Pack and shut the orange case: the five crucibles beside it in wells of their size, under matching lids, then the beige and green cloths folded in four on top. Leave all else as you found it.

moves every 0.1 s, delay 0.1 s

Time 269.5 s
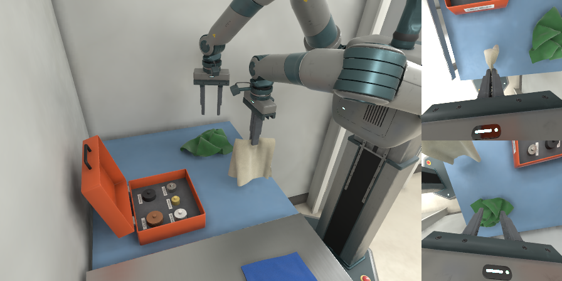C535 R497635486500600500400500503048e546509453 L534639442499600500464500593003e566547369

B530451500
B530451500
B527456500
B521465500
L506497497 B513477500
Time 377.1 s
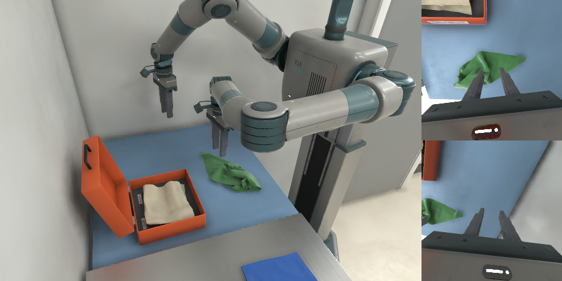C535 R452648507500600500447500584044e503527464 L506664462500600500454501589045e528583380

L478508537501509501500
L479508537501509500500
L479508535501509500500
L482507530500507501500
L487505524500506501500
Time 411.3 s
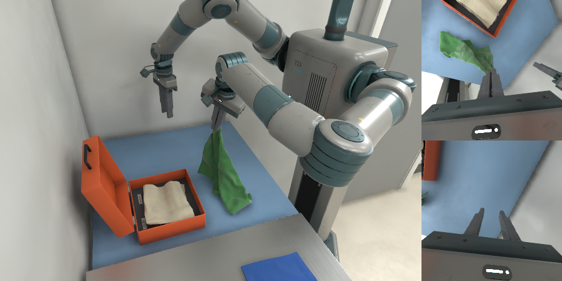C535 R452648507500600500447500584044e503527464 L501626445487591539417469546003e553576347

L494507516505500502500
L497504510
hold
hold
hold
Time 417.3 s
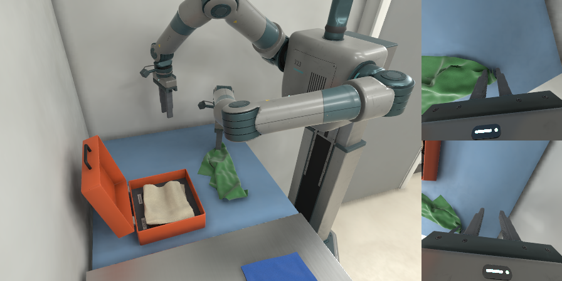C535 R452648507500600500447500584044e503527464 L508684500497599512507488599024e519598410

L501477497
L500471494499500500503
L498469487498501500500
L496470478497502499500
L492473468497503499500
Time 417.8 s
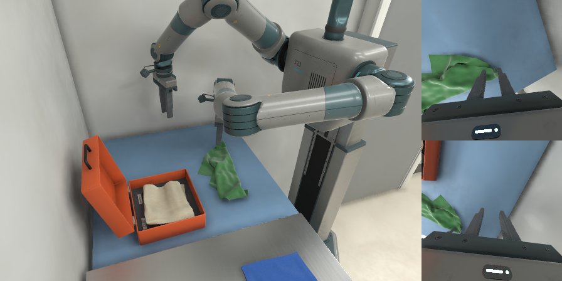C535 R452648507500600500447500584044e503527464 L507675498496599511507489599032e519592408

L489477459496503498505
L487479454495504498500
L487480451494504498500
L486481451494504499500
L487484451495504499503
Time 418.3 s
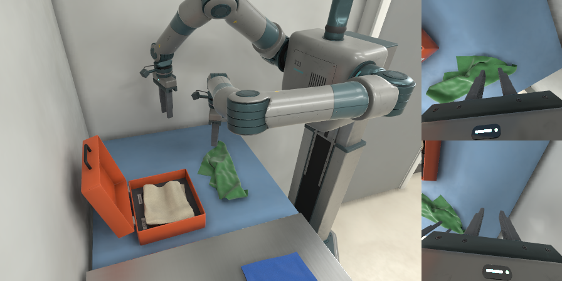C535 R452648507500600500446500584044e503527464 L502667482499600505512495599037e521584398

L488489453496503499500
L489495454497502499500
L490502456
L491508458
L492511459
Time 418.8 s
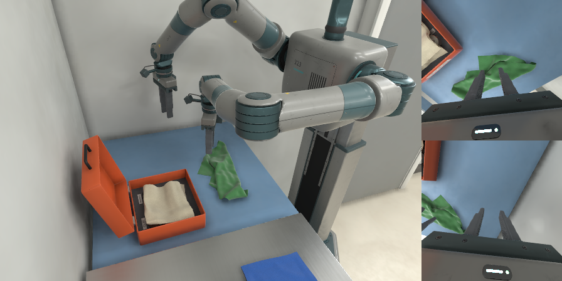C535 R452648507500600500447500584044e503527464 L497664464500600501515499599040e525580386

L492513460499500500500
L493513462
L494512465
L495509471
L496507478
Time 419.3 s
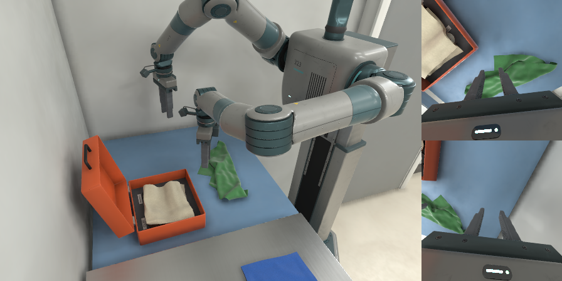C535 R452648507500600500447500584044e503527464 L494669449500600500515500599040e530583376

L498504487
hold
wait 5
L501499499
hold
hold
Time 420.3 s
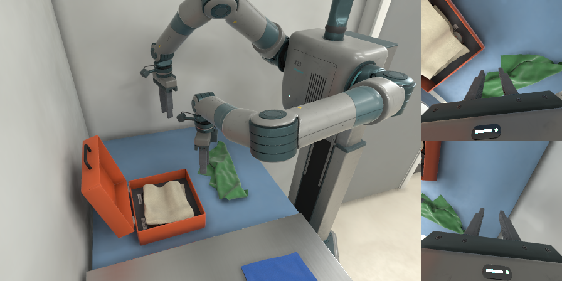C535 R452648507500600500447500584044e503527464 L493671445500600500515500599040e532584372

L503502499
L504505499500501500500
L507512499500502500500
L509518499500503500503
L511523498500503500500
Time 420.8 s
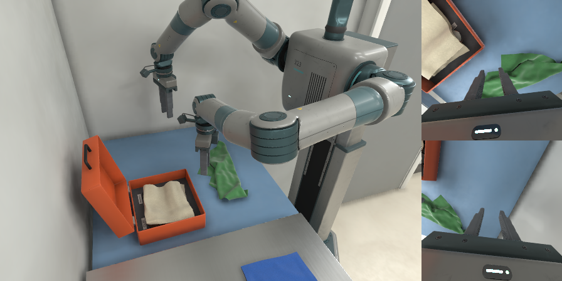C535 R452648507500600500447500584044e503527464 L493673444500600500516500599041e532585372

L512525498500503500500
L511524497
L510522498500502500500
L508518498
L506514499
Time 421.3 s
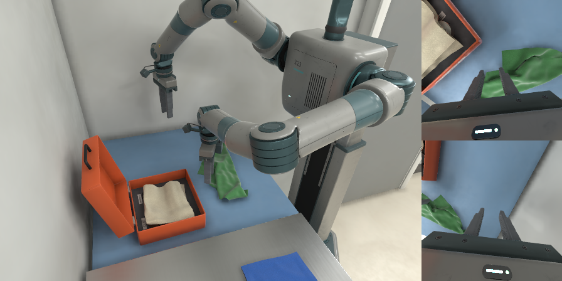C535 R452648507500600500447500584044e503527464 L497682444500600500520500598043e533591371

L505512499
L503510500
L503507500
L502505500500500500497
L502502500500500500496
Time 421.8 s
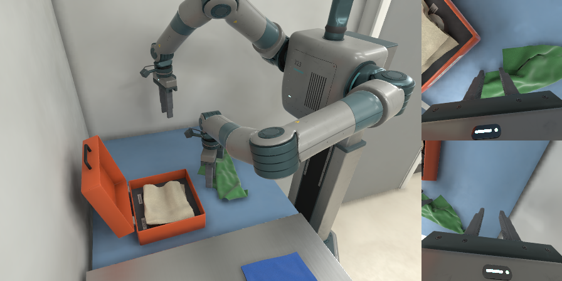C535 R452648507500600500447500584044e503527464 L498687443500600500520500598041e534594370

hold
L501502499500500500503
hold
hold
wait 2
L501502500500500500496
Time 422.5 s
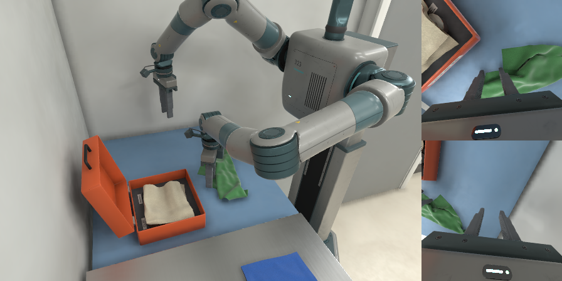C535 R452648507500600500447500584044e503527464 L498687443500600501520499598042e534594370

hold
hold
hold
L502502500499500501496
hold
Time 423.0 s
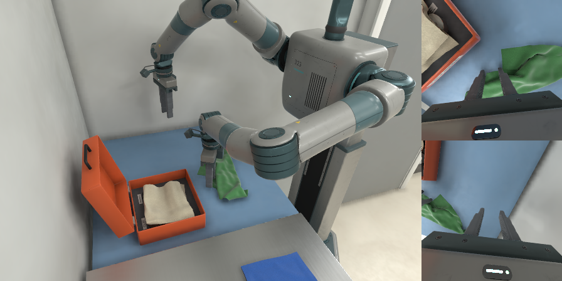C535 R452648507500600500447500584044e503527464 L498687443501600501520499598034e534594370

hold
L501502500500500500500
L501502499500500500497
hold
hold
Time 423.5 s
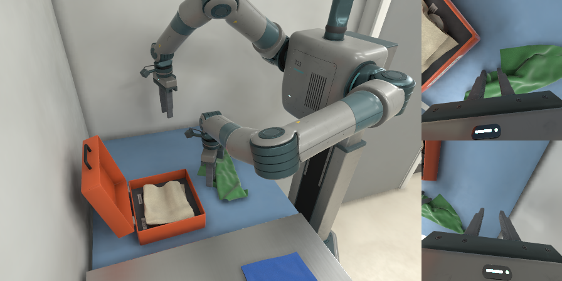C535 R452648507500600500447500584044e503527464 L498687443500600500520500598031e534594370

hold
L501502500500500500496
hold
hold
hold
L502502500499500500497
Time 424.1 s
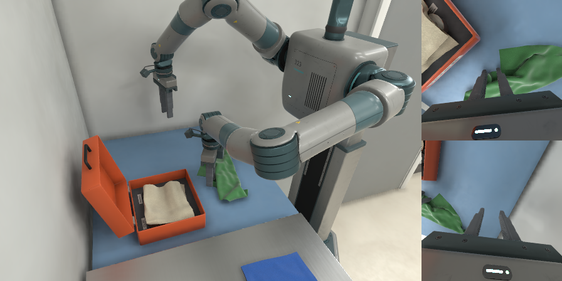C535 R452648507500600500447500584044e503527464 L498687443500600501520499598027e534594370

hold
hold
hold
L501502499500500500496
hold
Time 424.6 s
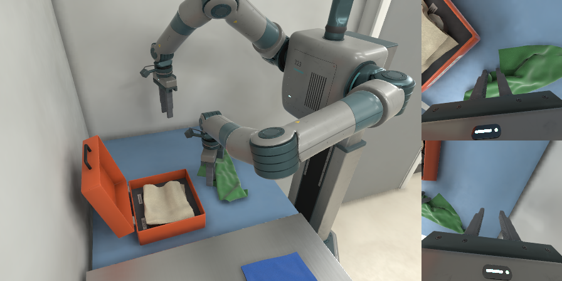C535 R452648507500600500447500584044e503527464 L499687443500600500520500598021e534594370

L501502499500500500496
hold
L501502500500500500496
hold
L501502500499500500493
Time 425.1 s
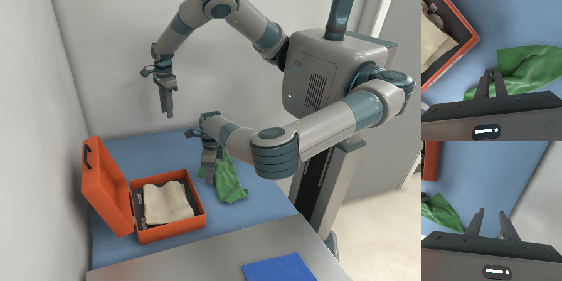C535 R452648507500600500447500584044e503527464 L498687443500600501520499598013e534594370

L501502499499500501493
L502502499
hold
L502502499500500500500
hold
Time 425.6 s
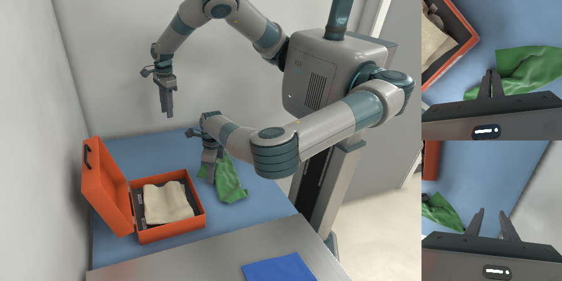C535 R452648507500600500447500584044e503527464 L498687443500600500520500598004e534594370

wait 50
L501501499
L501500498
L500497497
L500494496
L499491495
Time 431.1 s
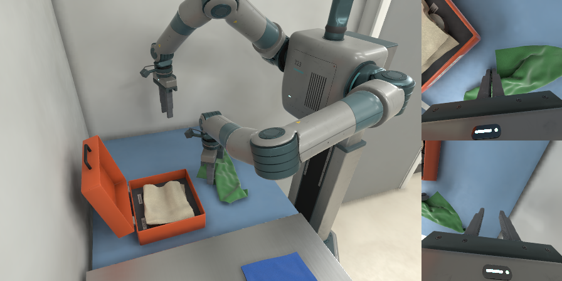C535 R452648507500600500447500584044e503527464 L498687443500600500520500598004e534594370

L499488495
L498486494500498500500
L498485493500497500500e503488494
L498485492500496500500
L498485492500495500500
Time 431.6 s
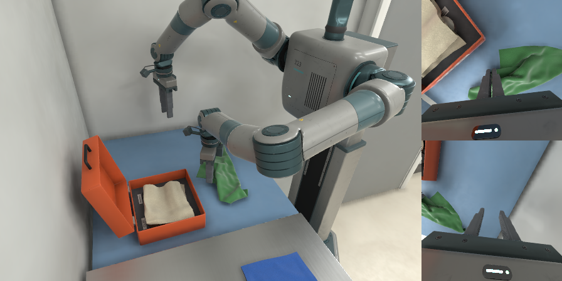C535 R452648507500600500447500584044e503527464 L497682441500600500518500598004e535591368

L498487493
L499489495500497500500
L500493497500498500500
hold
hold
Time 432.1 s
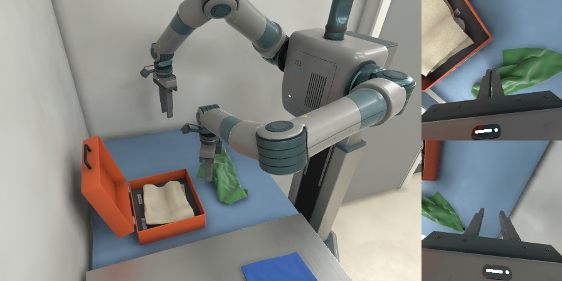C535 R452648507500600500447500584044e503527464 L497678438500600500514500599004e536587367

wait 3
Re498499503
Re497492511
Re495485519
hold
hold
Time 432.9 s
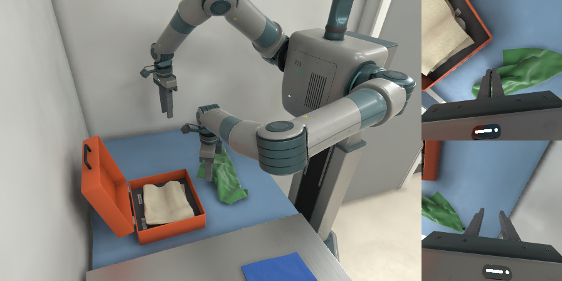C535 R452648507500600500447500585044e502525467 L497678438500600500514500599004e536587366

hold
hold
hold
hold
L499499501 B499501500
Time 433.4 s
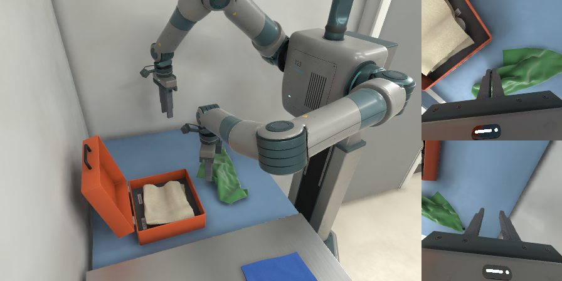C535 R452648507500600500447500584044e502522470 L497678438500600500514500599004e536587366

L498499501 B498502500
L496499502 B497503500
L495499502 B496504500
L493499502 B495505501
L491499502 B494505501
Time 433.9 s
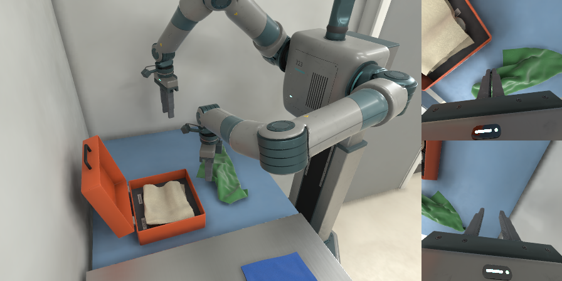C535 R453648506500600500447500585044e504522469 L497678438500600500514500599004e537587367

L488499502 B492506500
L486499504 B491508500
L485499505 B491509501
L484499504 B490509501
L482500504 B489509501
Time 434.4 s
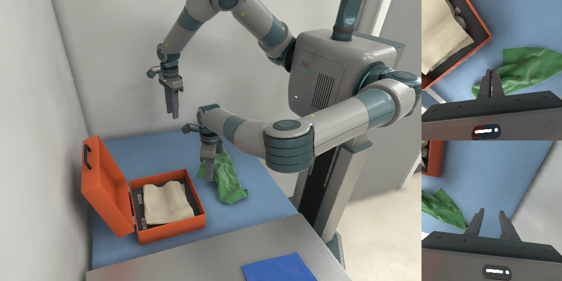C535 R459648505500600500446500584044e509522468 L497678438500600500513500599004e540588368

L481500505 B489510501
L481499506 B489511501
L479499505500501501500 B488511500
L479499504 B487511500
L478499506 B487511501
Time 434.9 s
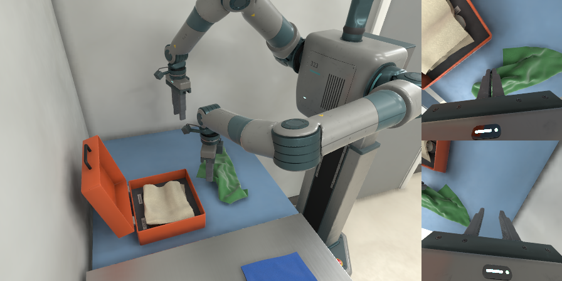C535 R466648503500600500446500584044e517522466 L497678438501600500513500599004e546589371

L478499506 B487512501
L477499506 B487512501
L477499506 B487512501
L478498505 B488511501
L478498506 B488511501
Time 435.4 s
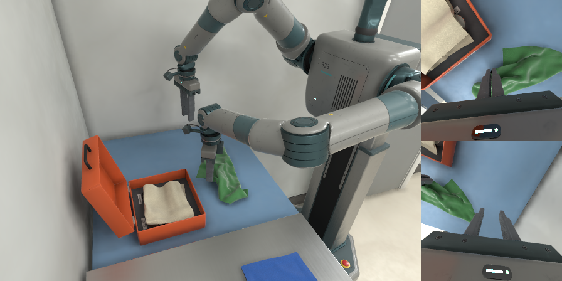C535 R475648500500600500446500584044e526522464 L498678438500600500514500599004e552590376

L479499505 B488511501
L480499505 B488510501
L481499505 B489509500
L482499505 B490509500
L483500505 B491509501
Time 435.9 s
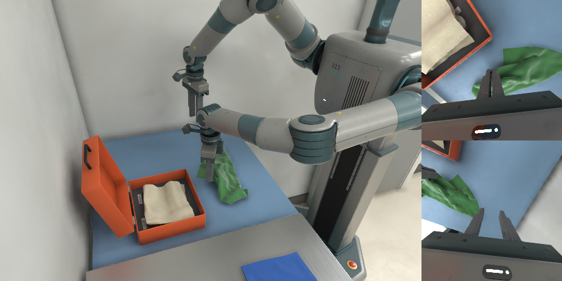C535 R483648498500600500446500584044e534522462 L497678438500600500513499599004e557591380

L485500503 B492508501
L487499503 B493507501
L489499503 B493506500
L490498503 B494505500
L492498503 B495504500
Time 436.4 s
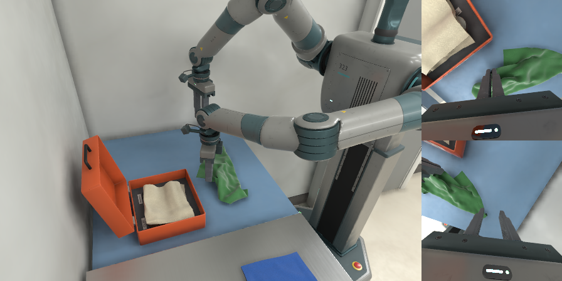C535 R489648496500600500445500584044e539522460 L497678438500600501513499599004e561592385

L494498501
L496499500500501500500 B498502500
hold
hold
hold
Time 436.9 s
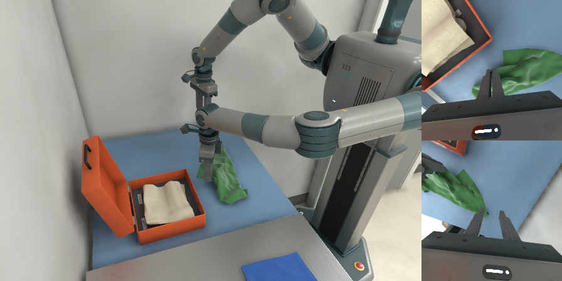C535 R491648496500600500445500584044e542522460 L496678438500600500514500599004e562592387

hold
hold
R503501500500502500500
R505504501500505500500
R508509503500510500500
R511514504500515500497
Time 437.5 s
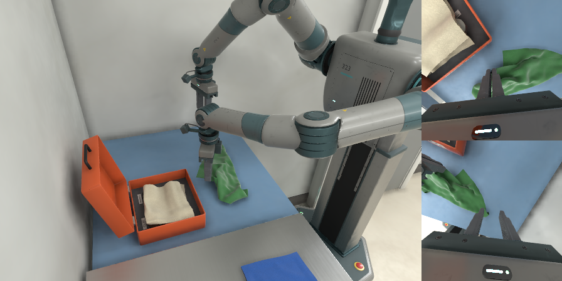C535 R491649496500600500448500585044e541523460 L496678438500600500514500599004e562592387

R513517505500519500500
R515520505500521500500
R516521505500522500500
R516522505500522500500e491514497
R516522504500522500500e490514497
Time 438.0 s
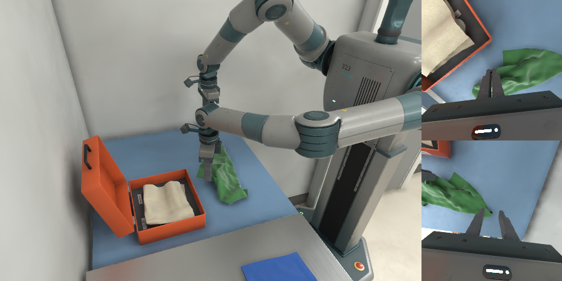C535 R496656498500600500471500596041e539527458 L496678438500600500514500599004e562592387

R516523503500523500500e490515497
R516523500500523500500e491518495
R516524499500523500500e492518494
R515523497500522500500e493519493
R515521497500520500500e494517494
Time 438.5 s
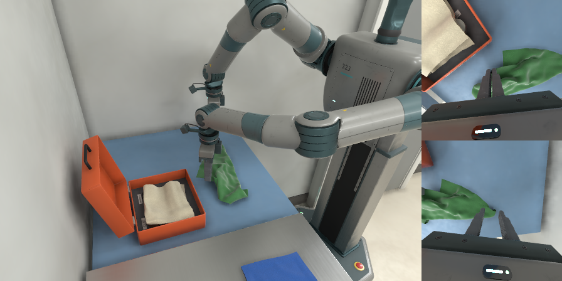C535 R501666499500600500501500600041e536532457 L496678438500600500514500599004e562592387

R512517498500516500500e495514494
R509512499500512501500e496511496
R506507499e497507497
R505504499500504500500e498505498
R503501499e499503499
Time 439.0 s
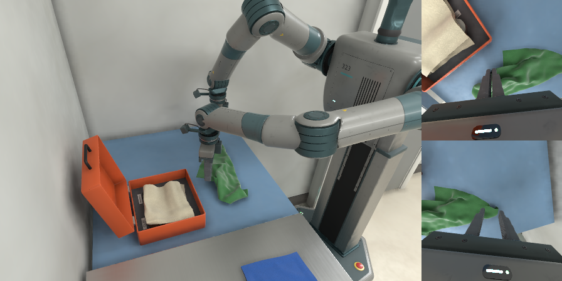C535 R505672498500600500520500598041e534536455 L496678438500600500514500599004e562592387

Re499502499
hold
hold
R502502501
R502505502500500500497
R503512503
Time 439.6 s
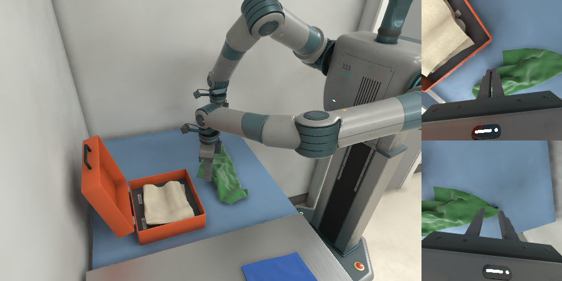C535 R505672498500600500521500598041e534537455 L496678438500600500514500599004e562592387

R503517505
R504521505
R503521506
R503519504
R502517503
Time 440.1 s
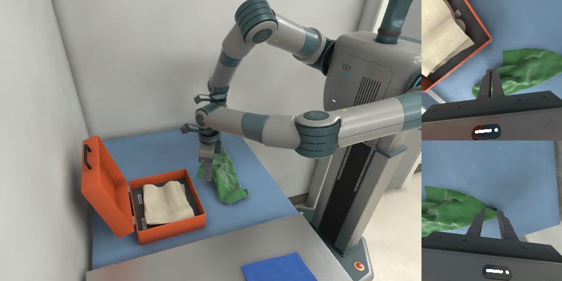C535 R506679500501600500521500598038e530542456 L496678438500600500514500599004e562592387

R502514501
R502512501e494512500
R501509500e495509501
R502506500e496507501
Re498504500
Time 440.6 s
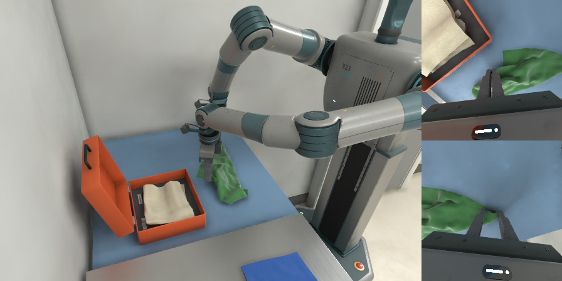C535 R506685500501600500521500598038e527547456 L496678438500600500514500599004e562592387

R502501500
hold
hold
hold
R501499500500500501494
hold
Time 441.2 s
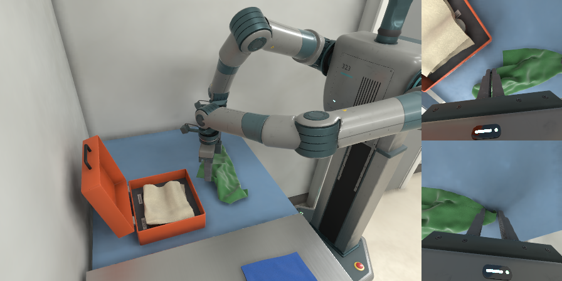C535 R506685500500600500521500598036e527548456 L496678438500600500514500599004e562592387

hold
hold
hold
R502499499500500500496
hold
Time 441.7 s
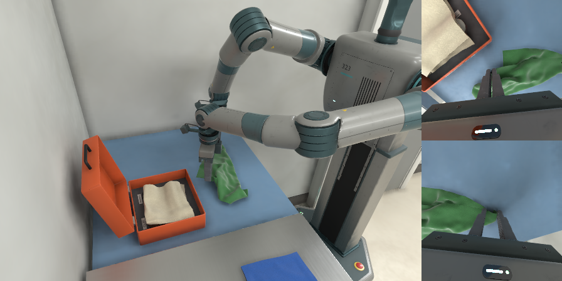C535 R506685501500600500521500598028e527548456 L496678438500600500514500599004e562592387

R502499499500500500496
hold
R501499500500500500496
hold
R501499500500500500496
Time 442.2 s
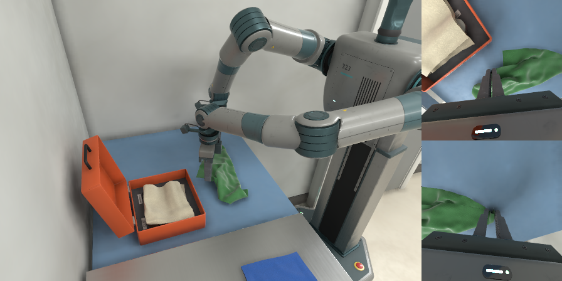C535 R506685500500600500521500598020e527548456 L496678438500600500514500599004e562592387

hold
R502499500500500500492
R502499500500500500492
R502499500500500500495
hold
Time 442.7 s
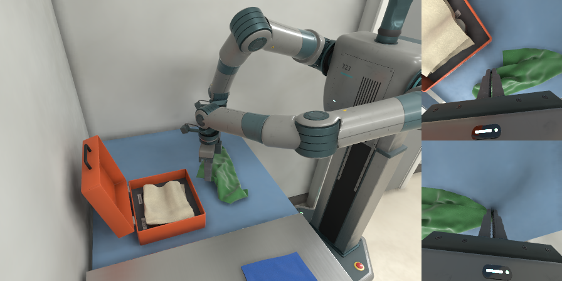C535 R506685500500600500521500598006e527548456 L496678438500600500514500599004e562592387

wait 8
R501498500 L502498499
R501496500 L502497499
R500492499500499500500 L502495499
R499488499 L502493499
R498484498500498500500 L503490499500499500500
R496481497500497500500 L503488498500498500500
